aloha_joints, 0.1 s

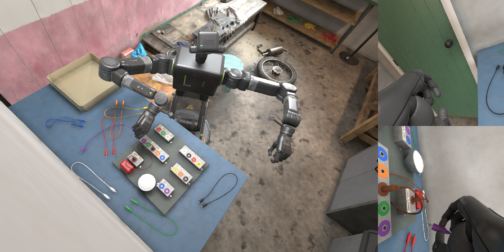R joints 125 46 -107 126 43 -98 57, 523 -256 147, 28 -64 -72, 96 15 24, 1, tips 18 35 106, 19 56 108, 7 45 63, -10 43 56, -22 41 51. L joints 106 87 -77 103 89 -50 19, 538 435 190, 36 -21 -91, -93 0 -37, 11, tips 17 -29 106, 18 -65 108, 6 -43 74, -10 -40 66, -22 -39 60. Torso joints 183. Base. Camera 1012 -33 1103, -53 4 -85, -14 98 13
[1.854, 1.520, -1.337, 1.789, 1.553, -0.873, 0.337, 0.11, 0.017, -0.029, 0.106, 0.018, -0.065, 0.108, 0.006, -0.043, 0.074, -0.010, -0.040, 0.066, -0.022, -0.039, 0.060, 2.183, 0.806, -1.873, 2.202, 0.747, -1.718, 1.003, 0.01, 0.018, 0.035, 0.106, 0.019, 0.056, 0.108, 0.007, 0.045, 0.063, -0.010, 0.043, 0.056, -0.022, 0.041, 0.051, 0.183, 0.000, 0.000, 0.000]

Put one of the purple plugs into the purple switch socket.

[1.854, 1.520, -1.337, 1.789, 1.554, -0.873, 0.337, 0.11, 0.017, -0.028, 0.106, 0.018, -0.066, 0.108, 0.006, -0.043, 0.074, -0.010, -0.040, 0.067, -0.021, -0.039, 0.060, 2.178, 0.774, -1.903, 2.236, 0.723, -1.698, 0.910, 0.00, 0.018, 0.042, 0.102, 0.021, 0.048, 0.105, 0.007, 0.045, 0.063, -0.010, 0.043, 0.056, -0.021, 0.041, 0.051, 0.183, 0.000, 0.000, 0.000]
